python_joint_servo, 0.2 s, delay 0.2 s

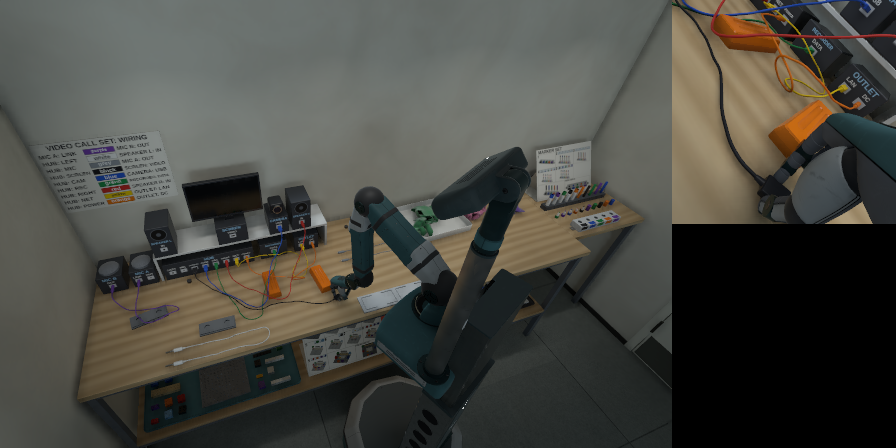R joints -1 58 131 -46 5, 467 23 15, 1 5 -100, 100 -5 1, 8, tips 16 30 124, 16 61 125, 7 45 63. Torso joints 744. Base. Camera -212 736 1282, 53 -54 -66, -69 -72 3
arm.servo_j([-0.012, 1.006, 2.284, -0.802, 0.082])
arm.gripper.move(0.008)
arm.move_thumb(0.016, 0.030, 0.124)
arm.move_index(0.016, 0.061, 0.125)
arm.move_middle(0.007, 0.045, 0.063)
torso.move(0.744)
base.move(0.000, 0.000, 0.000)

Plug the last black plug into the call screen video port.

arm.servo_j([-0.059, 1.004, 2.286, -0.816, -0.263])
arm.gripper.move(0.000)
arm.move_thumb(0.016, 0.036, 0.123)
arm.move_index(0.017, 0.055, 0.123)
arm.move_middle(0.007, 0.045, 0.064)
